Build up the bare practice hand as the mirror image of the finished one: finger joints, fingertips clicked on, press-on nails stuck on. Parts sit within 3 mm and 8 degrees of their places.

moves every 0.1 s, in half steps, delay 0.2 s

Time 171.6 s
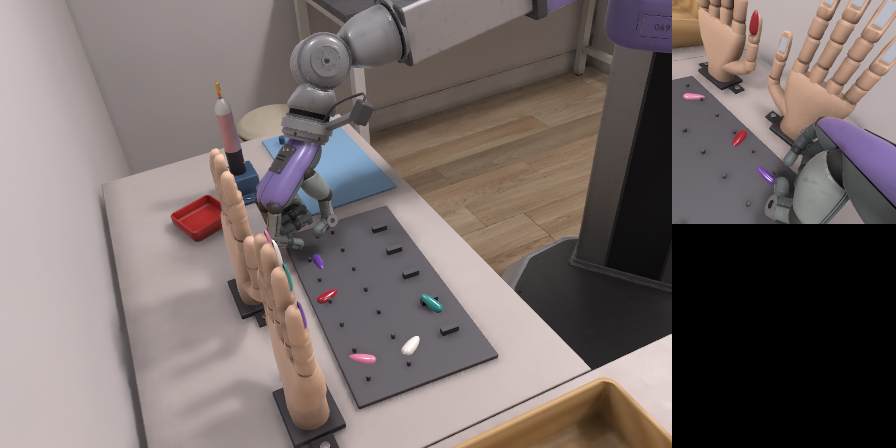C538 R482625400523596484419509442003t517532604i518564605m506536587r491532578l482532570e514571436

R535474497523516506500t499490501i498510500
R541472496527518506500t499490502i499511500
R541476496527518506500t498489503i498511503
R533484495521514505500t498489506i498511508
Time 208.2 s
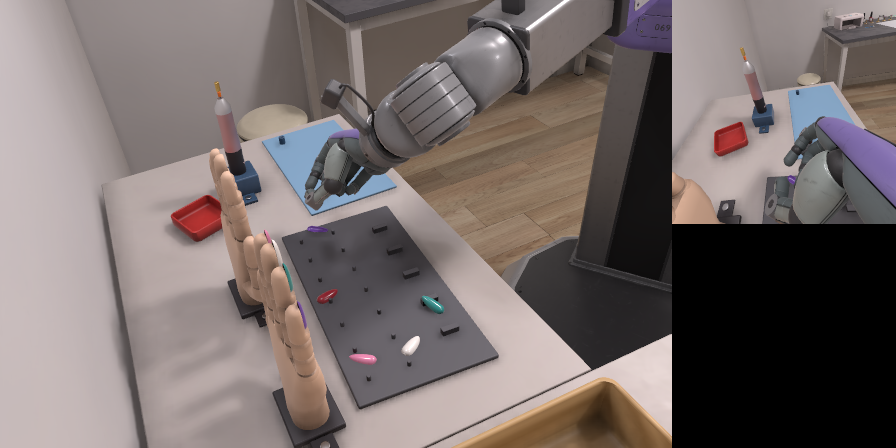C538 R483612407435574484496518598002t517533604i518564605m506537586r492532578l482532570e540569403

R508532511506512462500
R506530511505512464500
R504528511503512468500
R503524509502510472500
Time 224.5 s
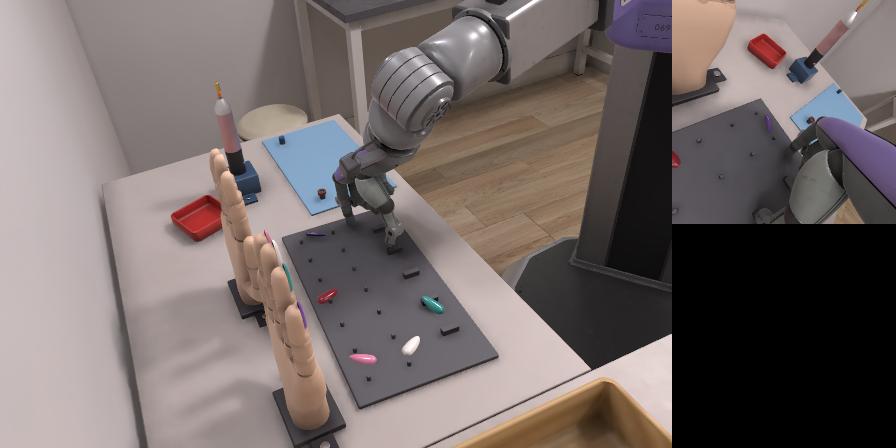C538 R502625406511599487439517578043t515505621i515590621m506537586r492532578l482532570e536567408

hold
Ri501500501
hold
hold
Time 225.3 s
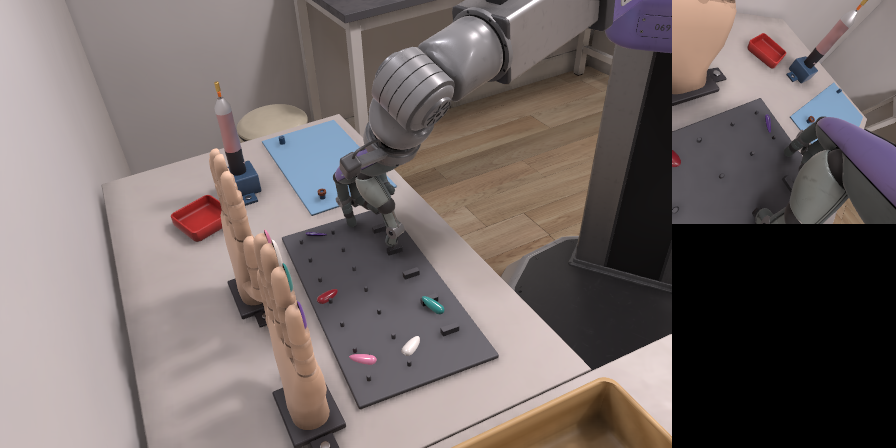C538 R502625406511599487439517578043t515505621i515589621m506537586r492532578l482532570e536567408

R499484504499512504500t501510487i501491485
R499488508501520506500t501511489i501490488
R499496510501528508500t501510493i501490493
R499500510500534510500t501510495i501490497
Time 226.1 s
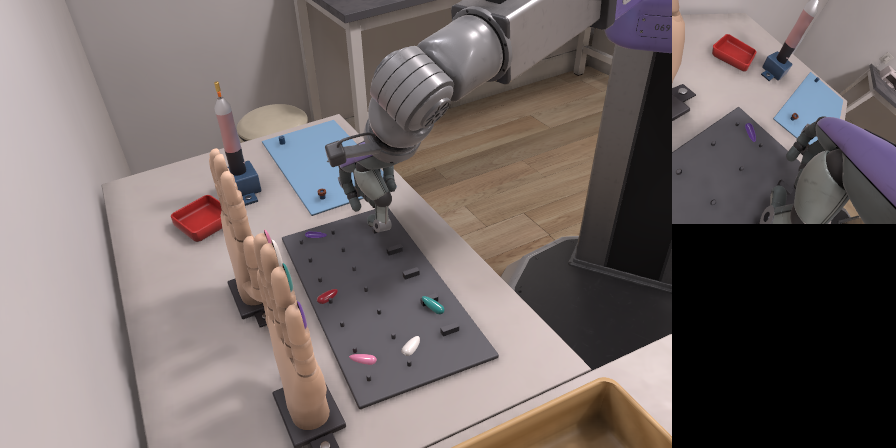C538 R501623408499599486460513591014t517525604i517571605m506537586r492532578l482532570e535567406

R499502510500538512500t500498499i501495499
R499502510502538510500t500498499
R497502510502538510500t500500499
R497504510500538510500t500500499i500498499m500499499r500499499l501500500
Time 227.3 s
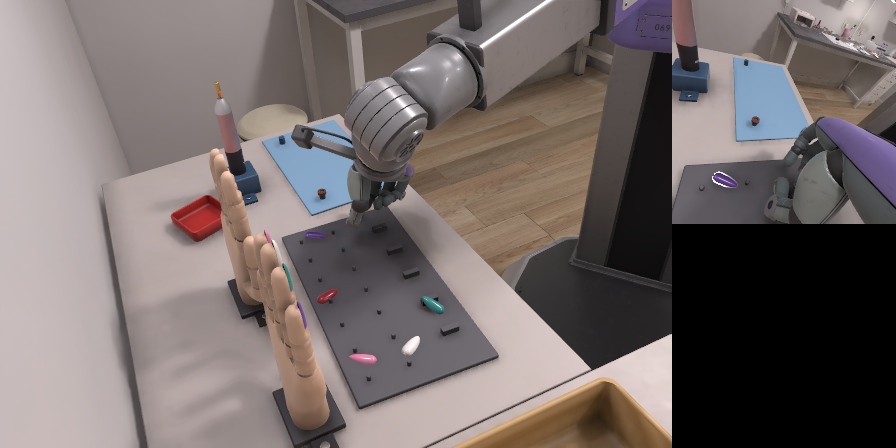C538 R498625413473596498525509596003t518532604i518563605m506536587r491532578l481532571e528571401

hold
hold
hold
hold
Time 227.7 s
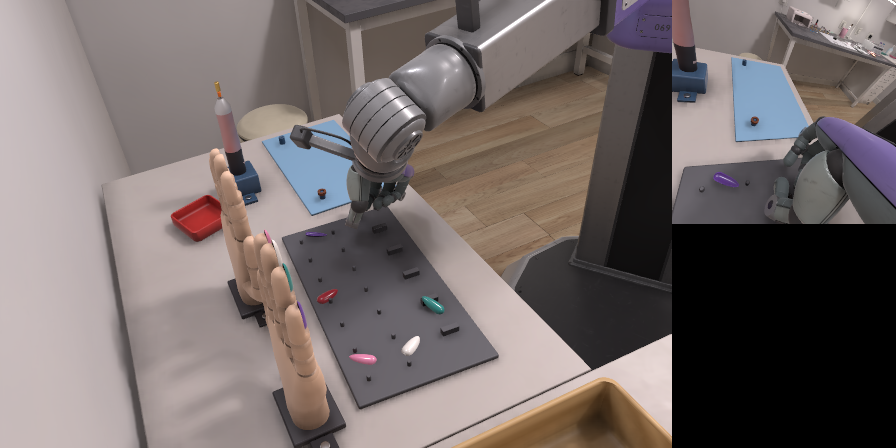C538 R498625413473596498526509596003t518532604i518563605m506536587r491532578l481532571e528571401

hold
hold
hold
hold
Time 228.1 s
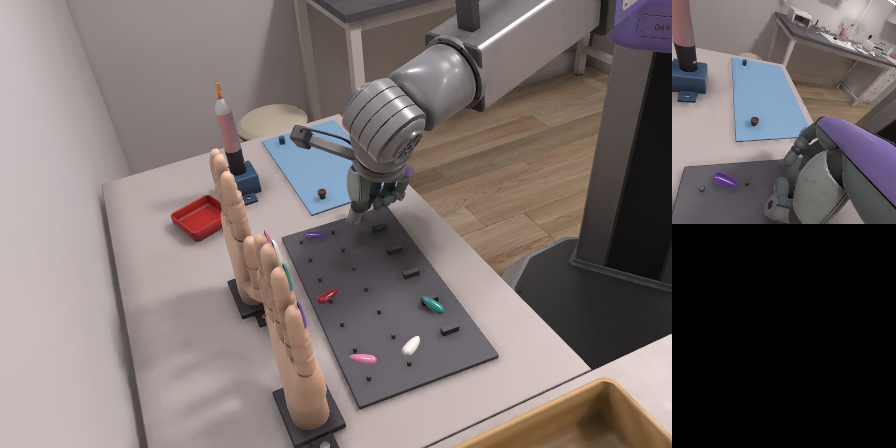C538 R498625413473596498526509596003t518532604i518563605m506536587r491532578l481532571e528571401

hold
hold
hold
hold
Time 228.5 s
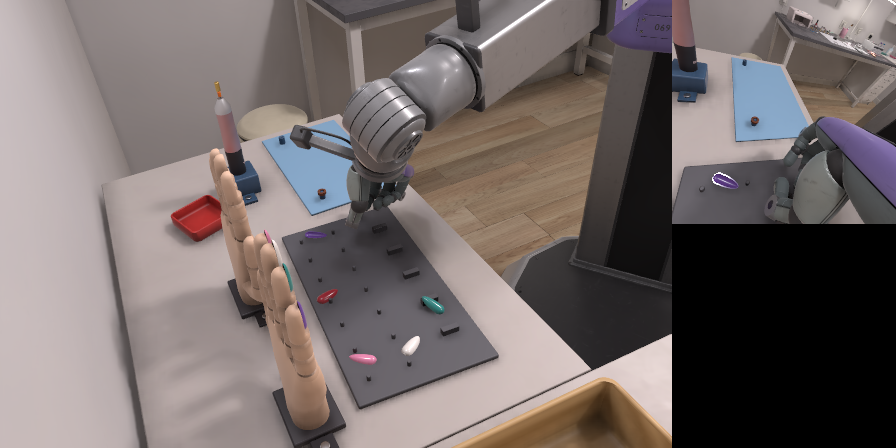C538 R498625413473596498526509596003t518532604i518563605m506536587r491532578l481532571e528571401

hold
hold
hold
hold
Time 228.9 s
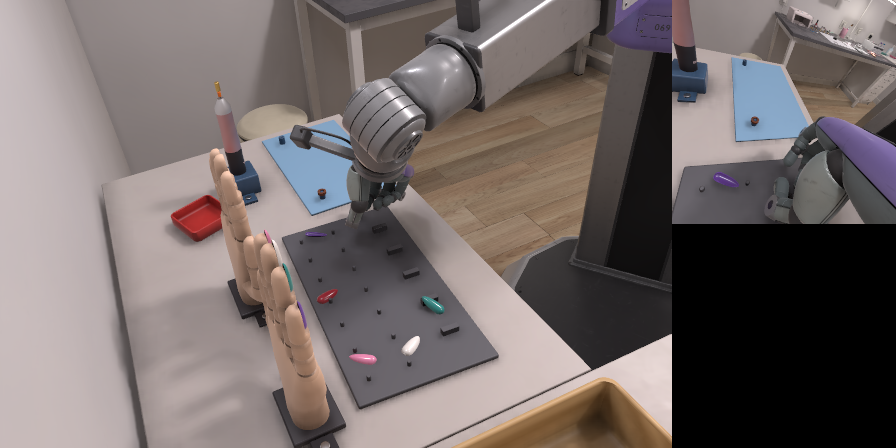C538 R498625413473596498526509596003t518532604i518563605m506536587r491532578l481532571e528571401

hold
hold
hold
hold
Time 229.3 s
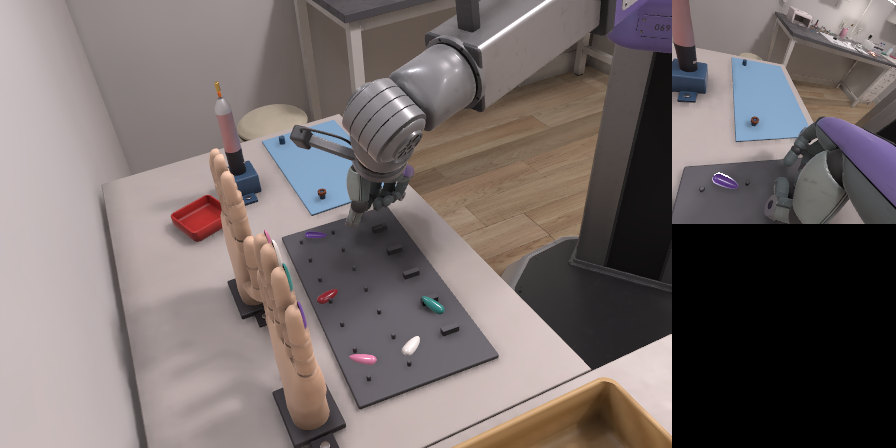C538 R498625413473596498526509596003t518532604i518563605m506536587r491532578l481532571e528571401

hold
R500496502498494498500t500498500i500502500
R498494500498488498500t500495501i499505500
R496490497499482496500t500492501i499508500
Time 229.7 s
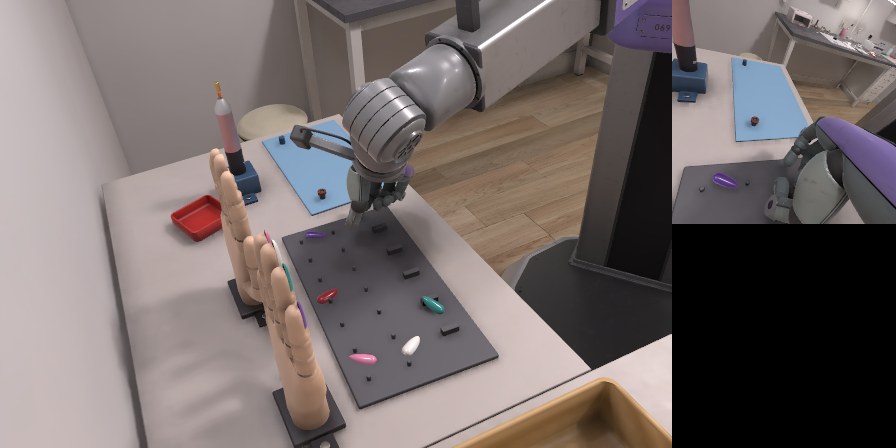C538 R498625413473596498526509596003t518532604i518563605m506536587r491532578l481532571e528571401

R493488493499476492500t499490502i498510500
R489488490500468490500t498489502i498511500
R488486488500464490500t498488504i498511505
R488486488498464490500t498488508i498511510
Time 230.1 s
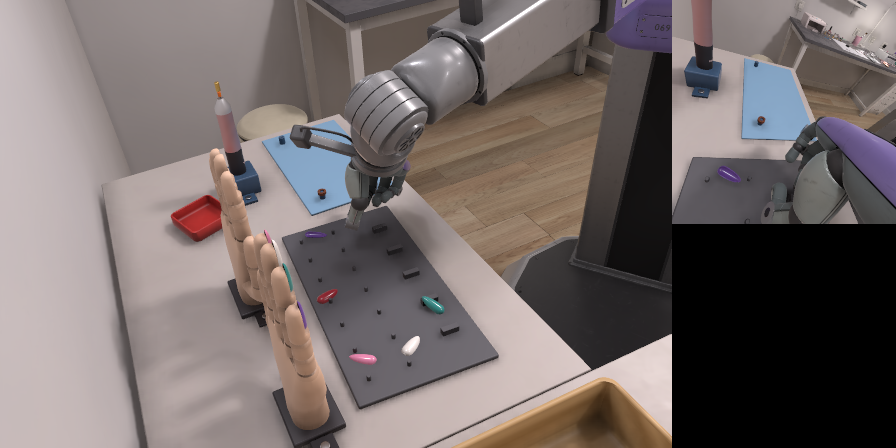C538 R497624412477597494514509599014t517524605i517571605m506536587r491532578l481532571e528569402

R488486486498462490500t499490511i499511513
R488488486498462490500t500493510i500505511
R488490486500462490500i500503506
R488490488500464490500t500498504i500502503
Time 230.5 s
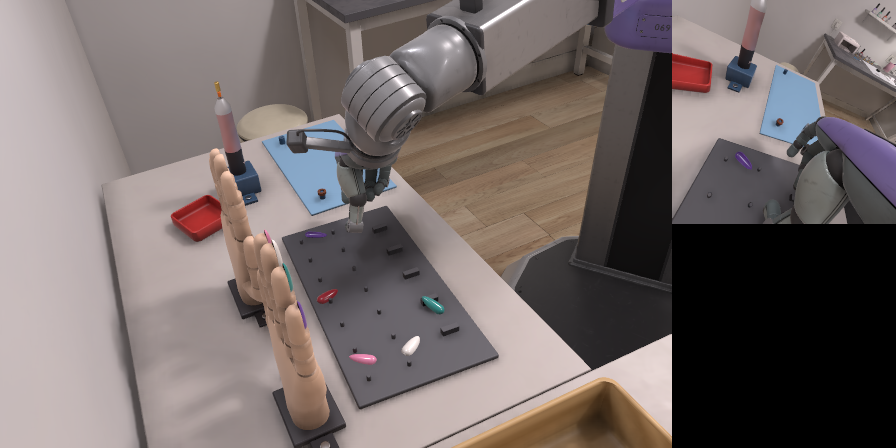C538 R495621409487598489489510599036t515510614i515586615m506536587r491532578l481532571e528566402

R486488486498464490500t500498502i500502501
R486488486498462490500
R486490486498462490500
R488494486497466491500
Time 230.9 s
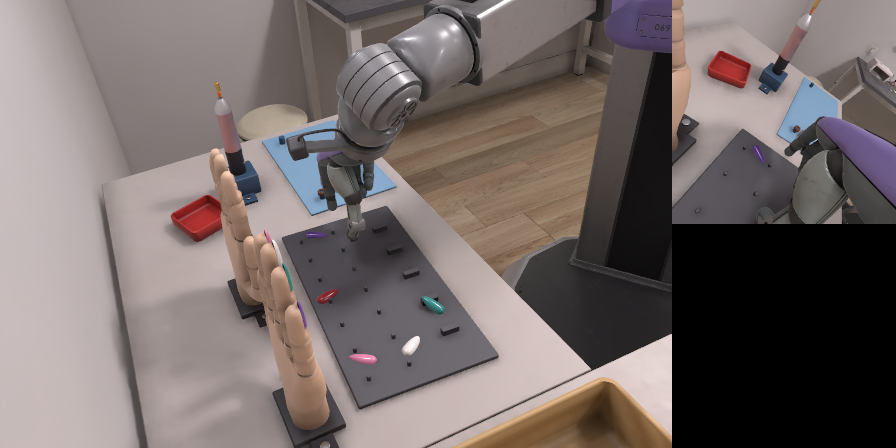C538 R493619406498599486464512593042t515506621i515590622m506536587r491532578l481532571e527564403

R490496486499472492500
R493498491499478494500
R497498495499486496500
hold
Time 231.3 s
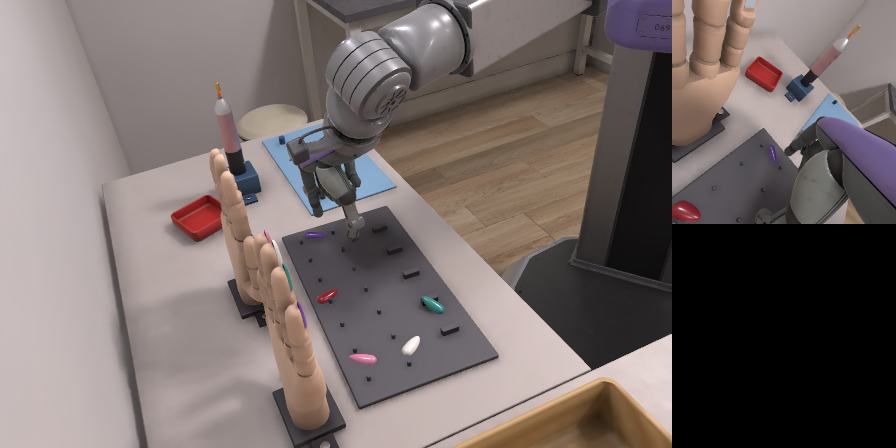C538 R490618402508599486444516581043t515505621i515590622m506536587r491532578l481532571e525562404

R500498500500498500500
hold
R500500502
hold
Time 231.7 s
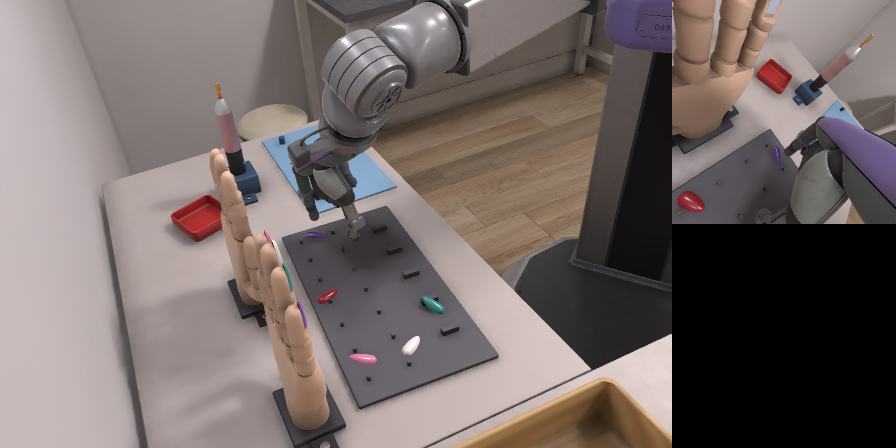C538 R490618402511598486439518577043t515505621i515590622m506536587r491532578l481532571e524561404

hold
R500508502
R498518502
R498524502
R498524502
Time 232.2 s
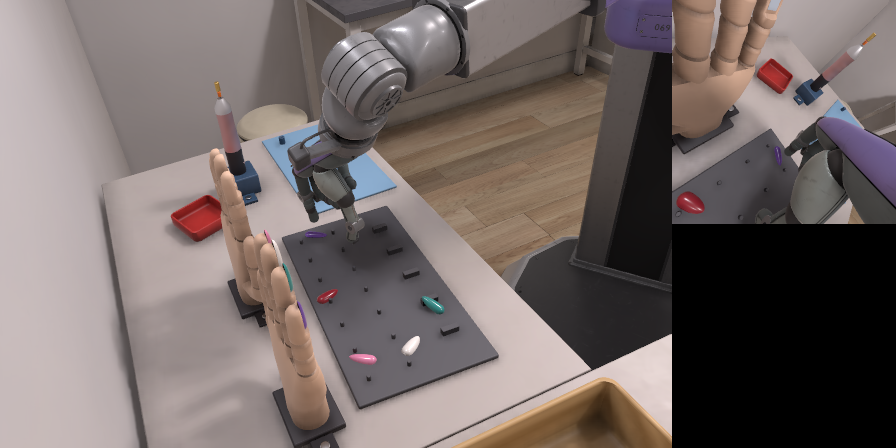C538 R490619402511598486439518577043t515505621i515590622m506536587r491532578l481532571e524562404

R500518502
R500512502
R502508500
R502506502
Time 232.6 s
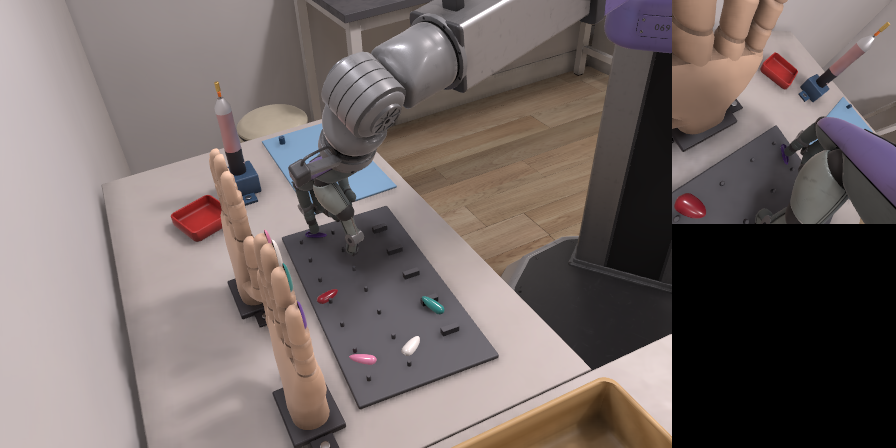C538 R489624402511598486439518577043t515505621i515590622m506536587r491532578l481532571e524566404

R503506505
R507504507498500500500
R513504510
R516502515
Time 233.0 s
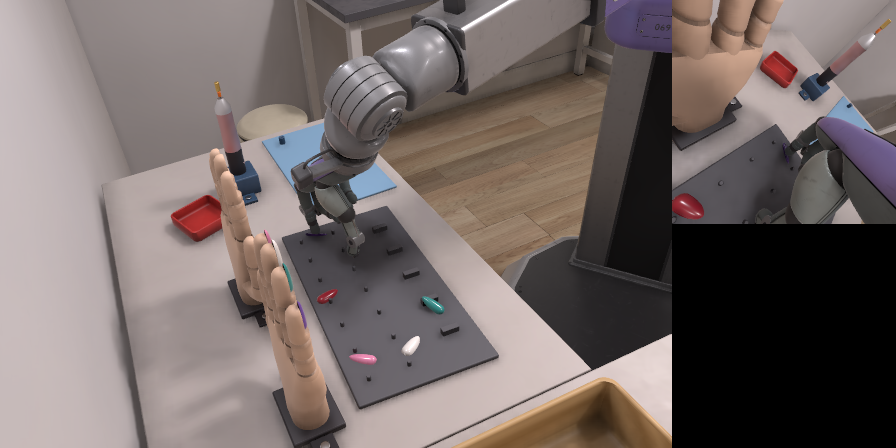C538 R489625402511599487439517578044t515505621i514591621m506536587r491532578l481532571e524567404

R516500513i501498500
R519500511
R521500507
R522500503i499499500
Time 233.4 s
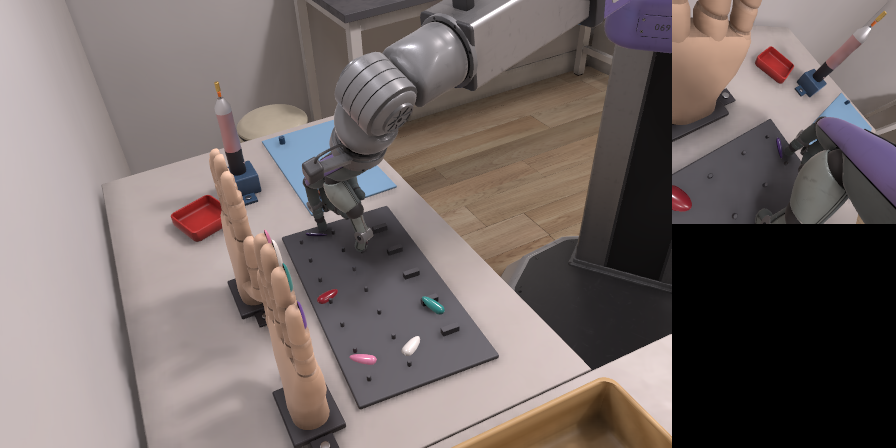C538 R492625405510598486439517577043t515505621i516590621m506536587r491532578l481532571e527568407

R522500501
R522500501
R524500502
R524500502
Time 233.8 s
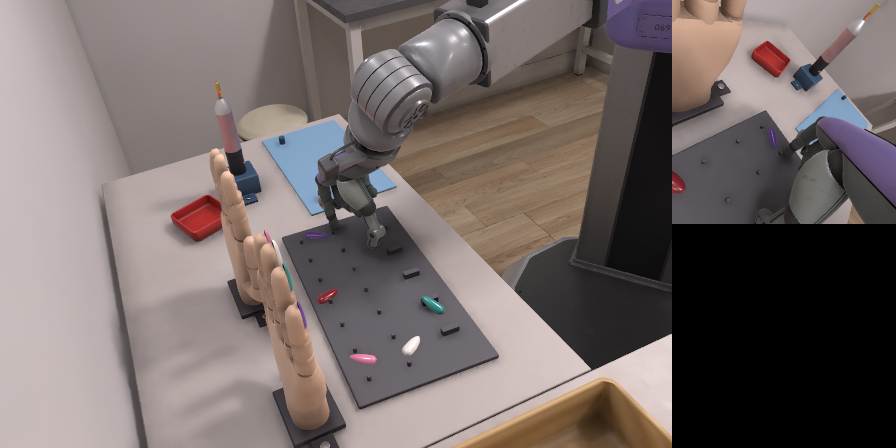C538 R496625405510598486439517577043t515505621i515590621m506536587r491532578l481532571e531567408

R520500501
R514500500i499499500
hold
R504500501
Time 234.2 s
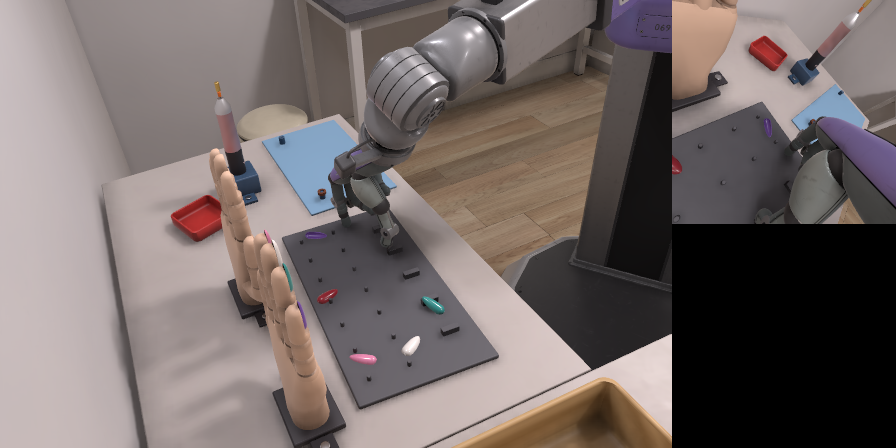C538 R500625406510598486439517577043t515505621i515590621m506536587r491532578l481532571e535567408

hold
hold
Ri500499500
hold
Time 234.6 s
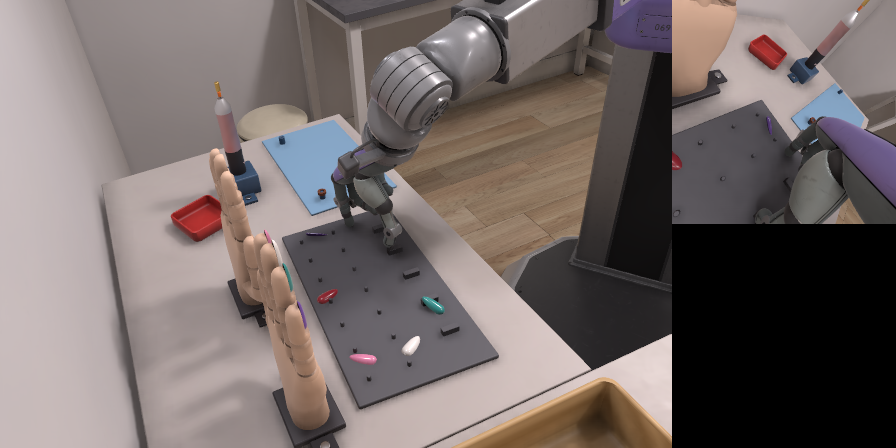C538 R501625406510598486439517577043t515505621i515590621m506536587r491532578l481532571e536567408

hold
hold
hold
hold
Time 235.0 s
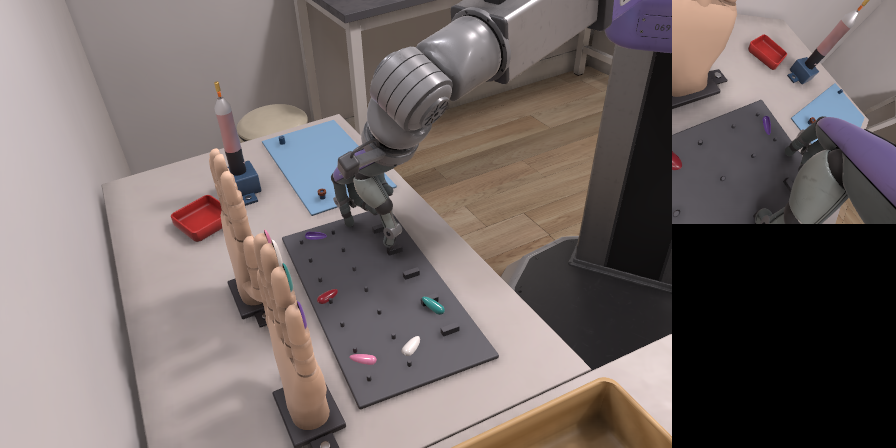C538 R501625406510598486439517577043t515505621i515590621m506536587r491532578l481532571e536567408

hold
hold
hold
Ri501499501
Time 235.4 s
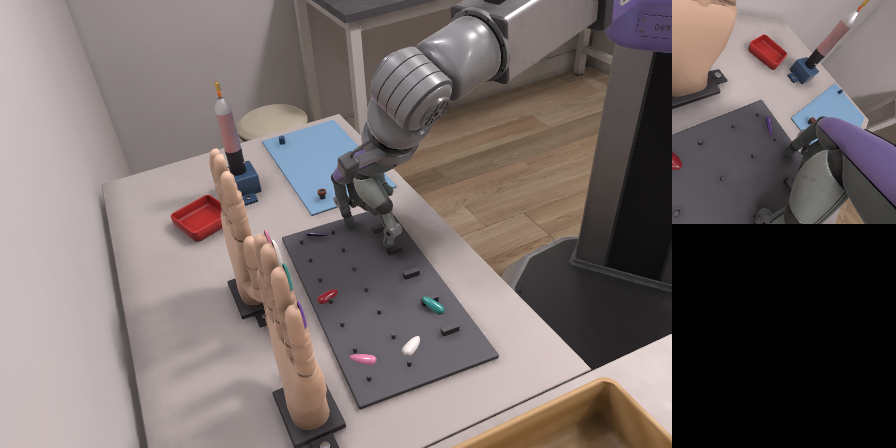C538 R501625406511598486439517577043t515505621i515590621m506536587r491532578l481532571e536567408

hold
hold
hold
Ri500499500
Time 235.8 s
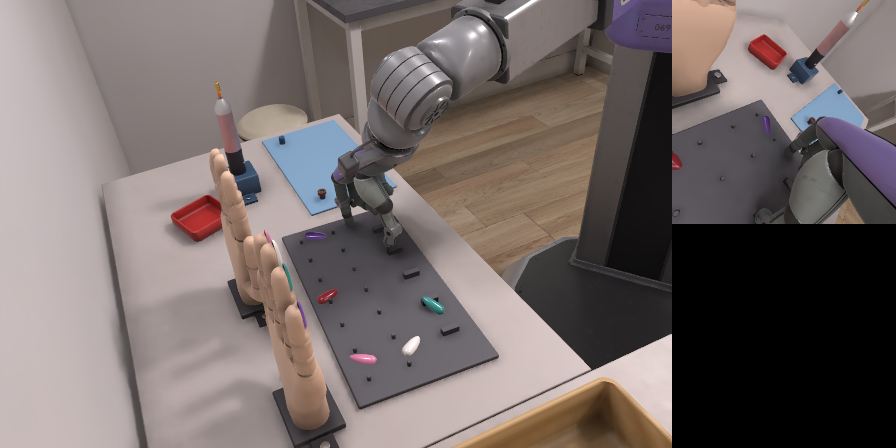C538 R501625406510598486439517577043t515505621i515590622m506536587r491532578l481532571e536567408

R500500500t500501499i500498498
R500492502500502500500t500505492i500495492
R500484502500506502500t500508488i500492488
R499484506499516506500t501511487i501491485
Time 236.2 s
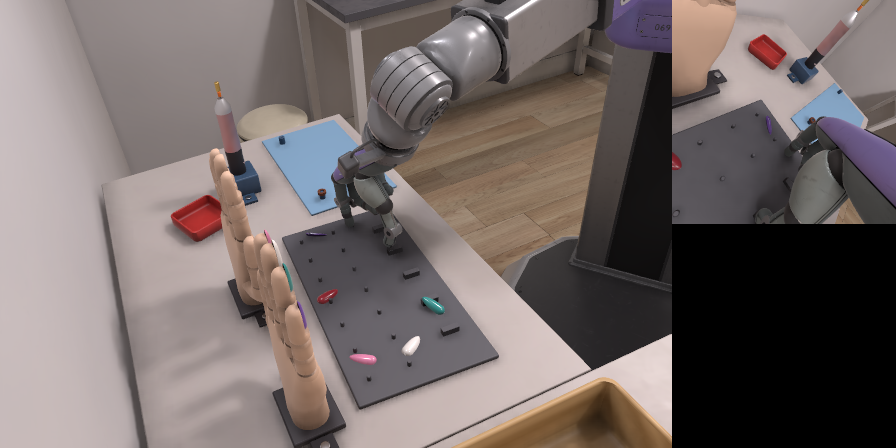C538 R501625406511598486439517578042t515506620i515589621m506536587r491532578l481532571e536567408

R499492510499526510500t501510491i502490490
R498498512500534512500t501510494i502490495
R500500514502538512500t501510497i501490499
R498502514500540512500t501511498i501490499
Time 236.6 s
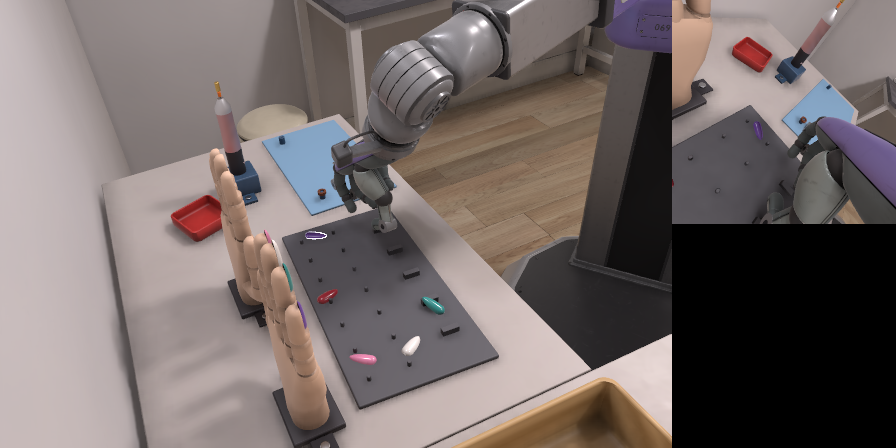C538 R501623407504599485449515585023t517518606i516577606m506536587r491532578l481532571e536566408

R498502514500540512500t501510499i501495499
R498502512500540512500i501495499
R498502512502540512500t499495500i500498500m500500499r500499499l501500500
R498502512502540512500t499495499i500497499m500499496r501499496l501500497
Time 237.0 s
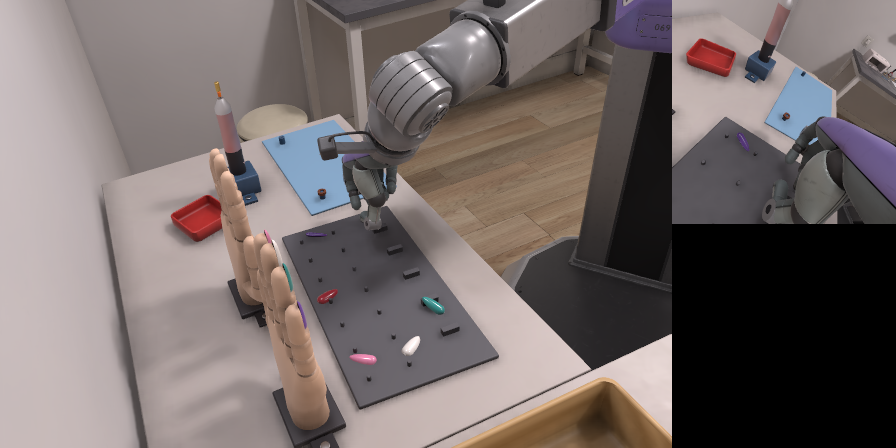C538 R500623409491599486474511596006t518530604i518567605m506536587r491532578l481532571e535568406

R496504512500538512500t500497500i500498500m500501500r501500500l501500500
R497504510500536510500t500503500m500500501
R497504508500532510500r500500501
R499502506501524508500t500502500m500500501
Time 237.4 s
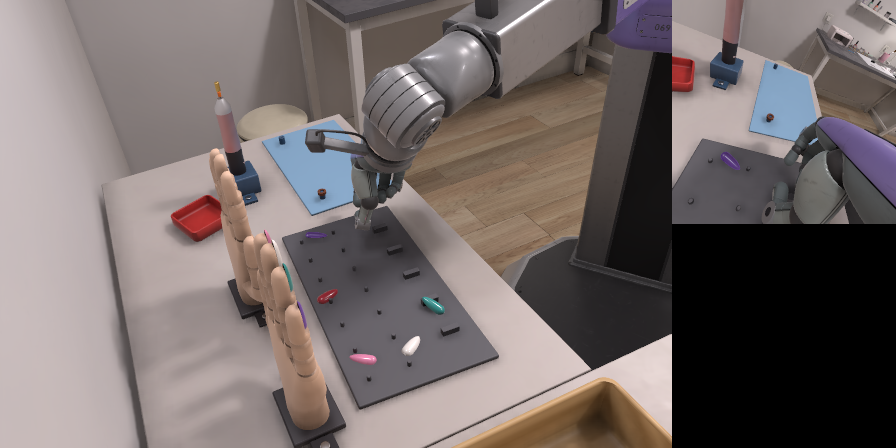C538 R499624412479597491500510600008t517527604i518564605m506536585r492531577l482532569e533569404

R499502506501516504500t501502499i501497499m500499498r500499498l501500499
Rt500501500i500499500m500501500r499500500l500501500
hold
Rt500501500m500501501
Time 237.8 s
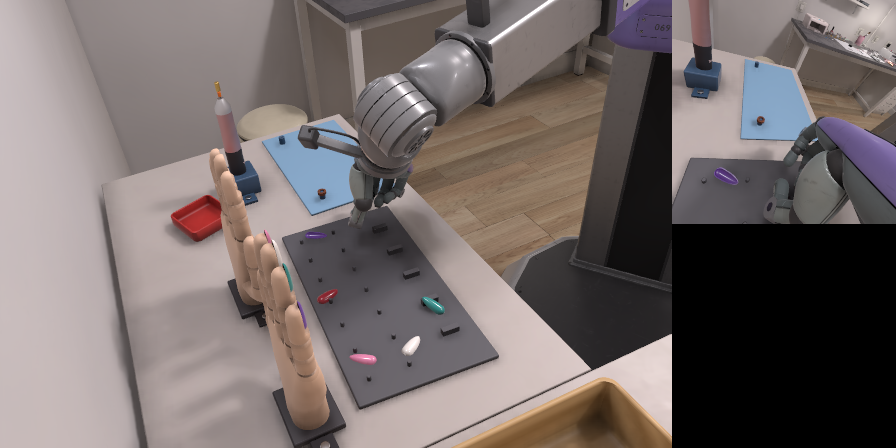C538 R498625413473596495516509598003t518531603i519562604m506536586r492531578l482532570e531571403

Rt500501500i500501500m500500501
hold
hold
hold
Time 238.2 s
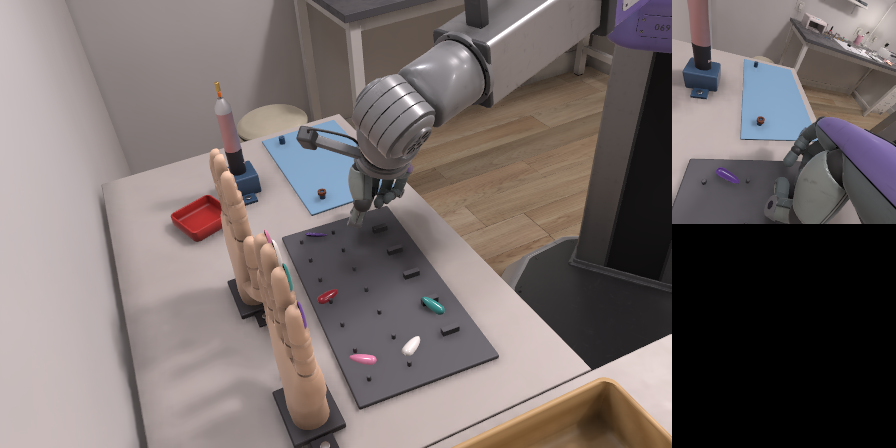C538 R498625413473596495516509598003t517532604i518563605m506537587r491532578l481533570e530571403

hold
hold
hold
hold
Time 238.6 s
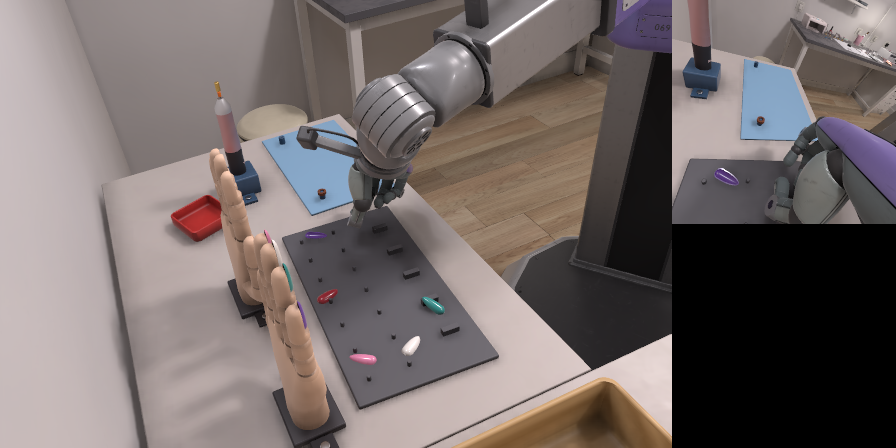C538 R498625413473596495516509598003t517532604i518563605m506537587r491532578l481533570e530571403

hold
hold
hold
hold
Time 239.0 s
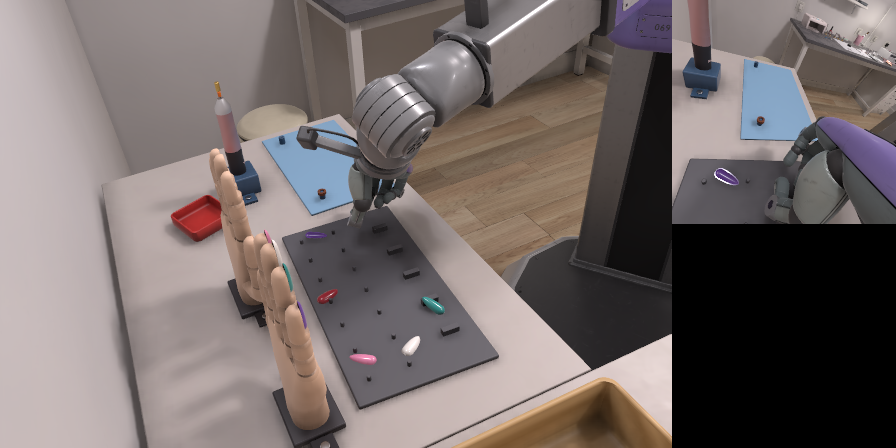C538 R498625413473596495516509598003t517532604i518563605m506537587r491532578l481533570e530571403

hold
hold
hold
hold
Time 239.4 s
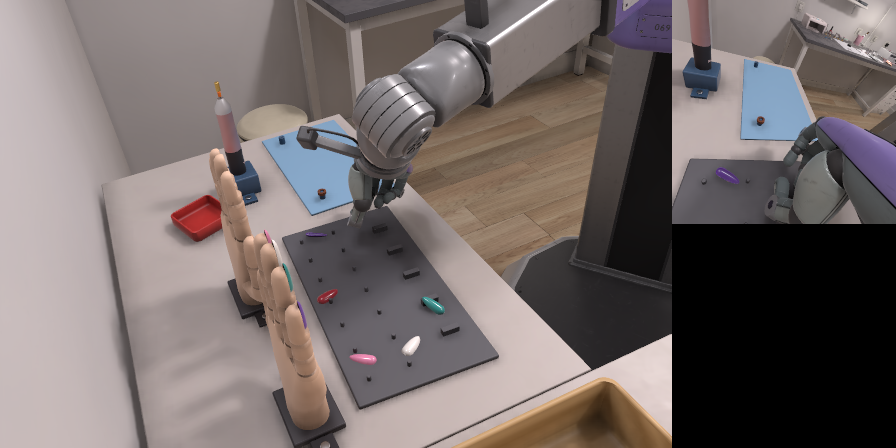C538 R498625413473596495516509598003t517532604i518563605m506537587r491532578l481533570e530571403

hold
hold
hold
hold
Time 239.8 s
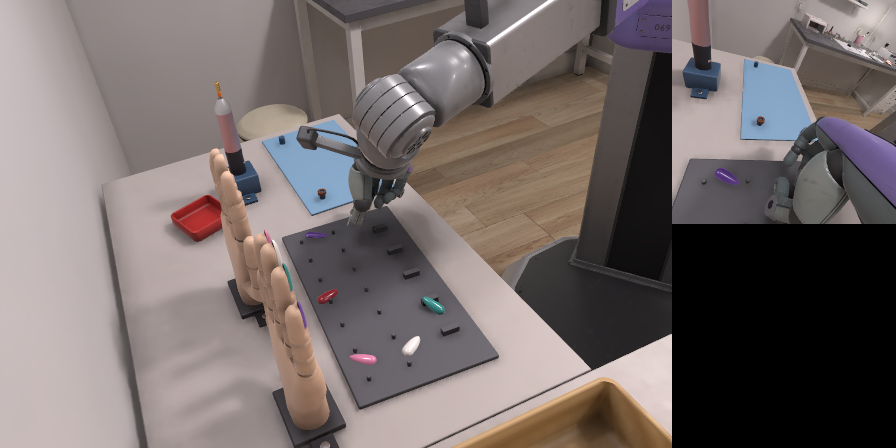C538 R498625413473596495516509598003t517532604i518563605m506537587r491532578l481533570e530571403

hold
hold
hold
hold
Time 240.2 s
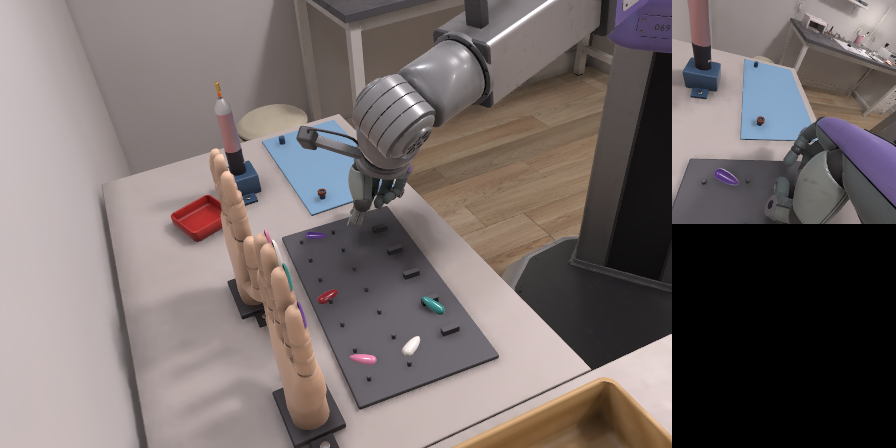C538 R498625413473596495516509598003t517532604i518563605m506537587r491532578l481533570e530571403

hold
hold
hold
hold
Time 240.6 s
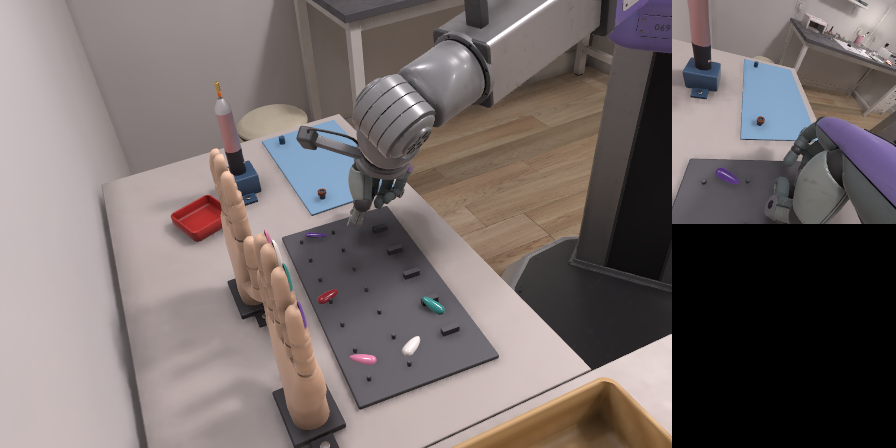C538 R498625413473596495516509598003t517532604i518563605m506537587r491532578l481533570e530571403

hold
hold
hold
hold
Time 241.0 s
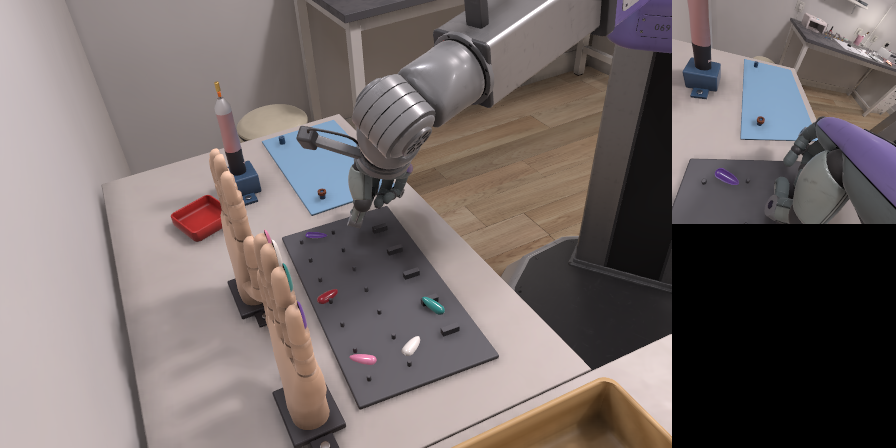C538 R498625413473596495516509598003t517532604i518563605m506537587r491532578l481533570e530571403

hold
hold
hold
hold
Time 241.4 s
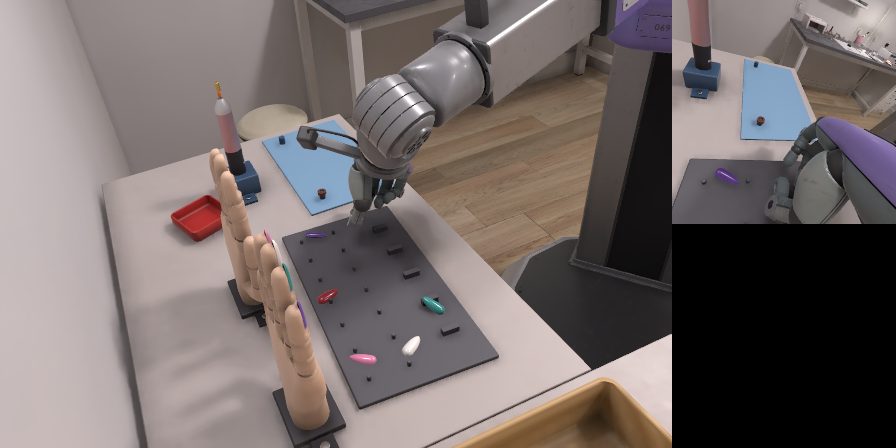C538 R498625413473596495516509598003t517532604i518563605m506537587r491532578l481533570e530571403

R500496500500496500500t500496500i499504500
R498492498498490498500t500493501i499507501
R495490495499480494500t499490501i498510501
R491488491499472492500t499490502i499511500
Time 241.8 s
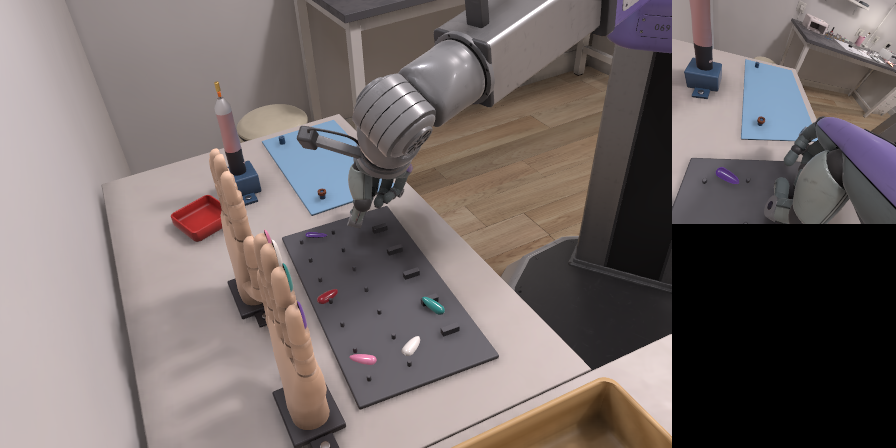C538 R498625413473596495514509599005t517530604i518565605m506537587r491532578l481533570e530571403

R488486488500468490500t498489503i498511502
R486484486500464488500t498489506i498511507
R484484483500462488500t499488511i499511512
R486486484498462488500t499490512i499509513
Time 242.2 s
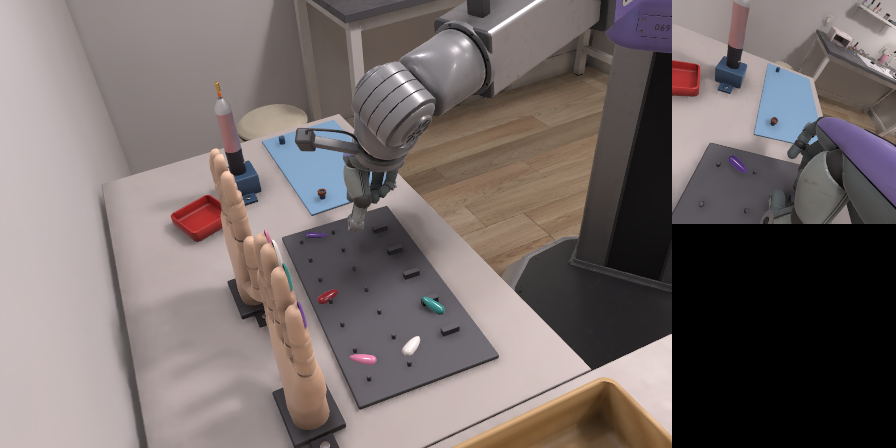C538 R496622410481598490495509599025t516518607i516578606m506536587r491532578l481533570e530568403

R486488484498462488500t500494509i500505509
R486488484498460488500i500503504
R485488482500460488500t500498502i500501501
R485488482500462490500t500499501
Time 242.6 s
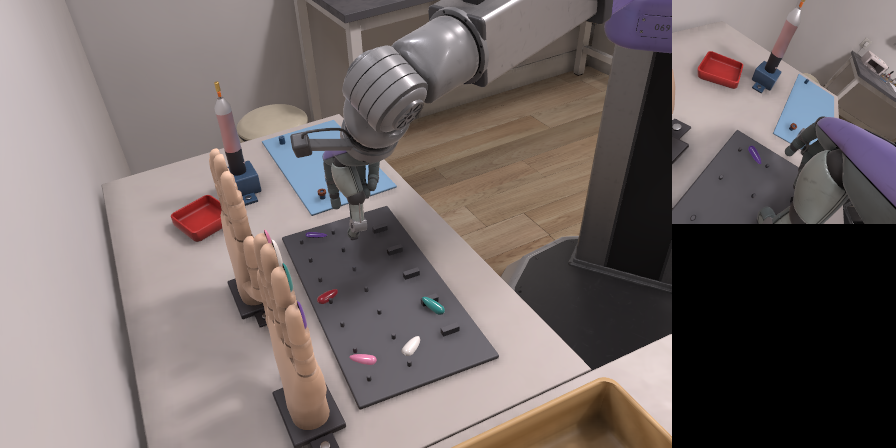C538 R493620407494599486469512594042t515506619i515589621m506536587r491532578l481533570e529565404

R486490484500466490500
R488492486498470490500
R492496489499478492500
R495500493499484496500
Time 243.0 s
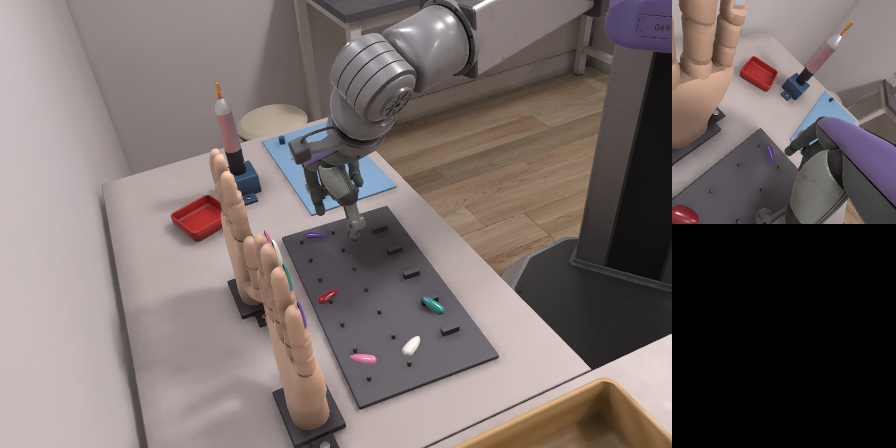C538 R491618403506599486447515583043t515505621i515590621m506536587r491532578l481533570e526562404

hold
hold
hold
R499508504500500500500
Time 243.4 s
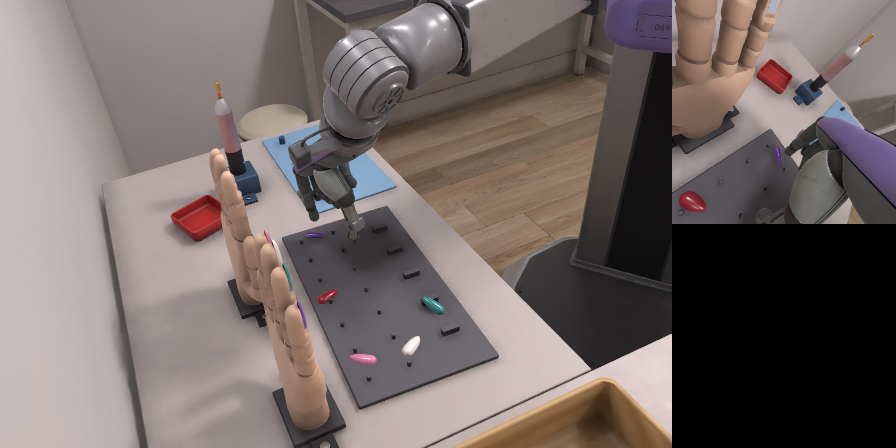C538 R490618401510598486439518578043t515505621i515590621m506536587r491532578l481533570e525562404

R501518504
R501524504
R501524504
R500518502500500500500
R500514502
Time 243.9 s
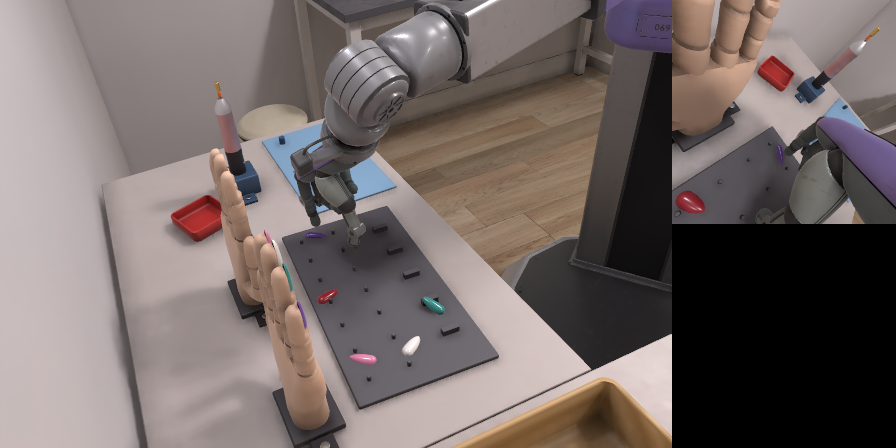C538 R490621402511598486439518578043t515505621i515590621m506536587r491532578l481533570e525564404

R502510502
R502506502
R504504499
R507502497i501499500
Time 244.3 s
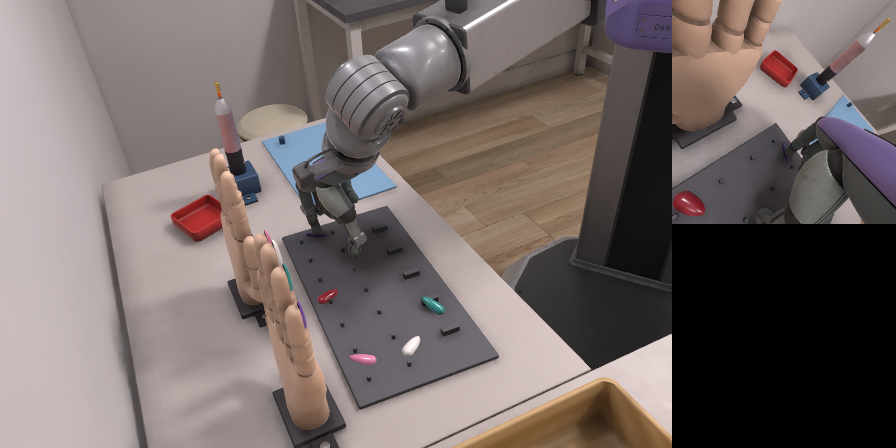C538 R490625402511598486439517578043t515505621i515590621m506536587r491532578l481533570e525567404

R511500496
R515500494
R515500494
R511500496i500498501
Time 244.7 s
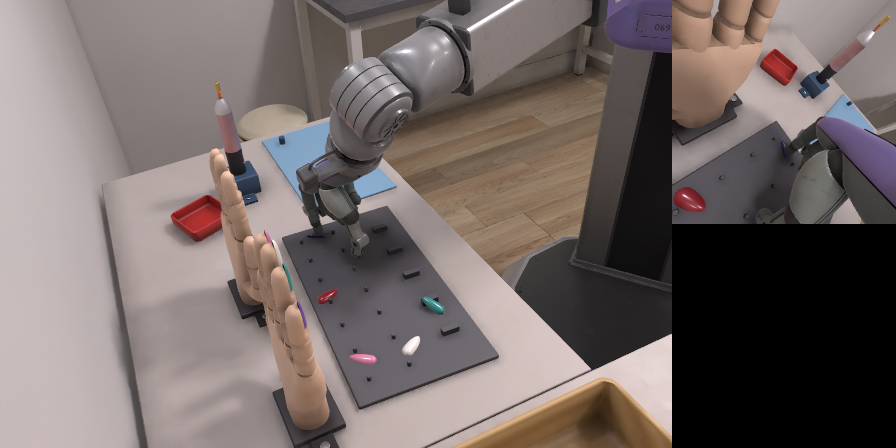C538 R491625402510599486439517578043t515505621i515591621m506536587r491532578l481533570e526568404

hold
hold
Ri500497500
hold
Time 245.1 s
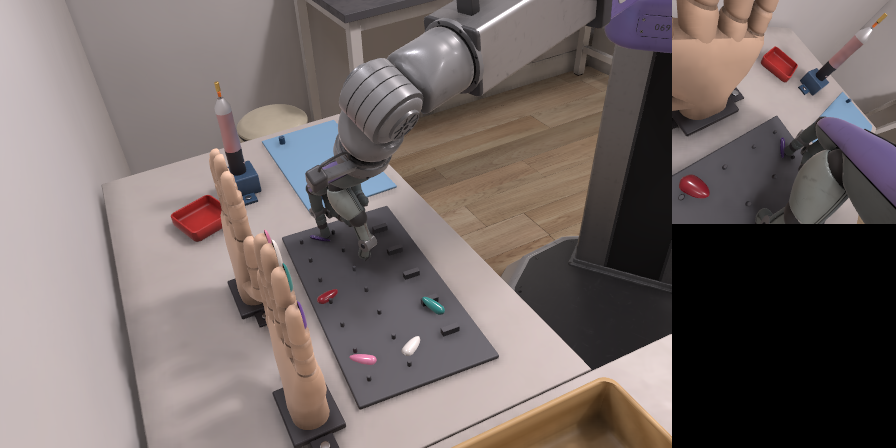C538 R493625401510599486439517578044t515505621i515591621m506536587r491532578l481533570e528568403

hold
hold
hold
hold
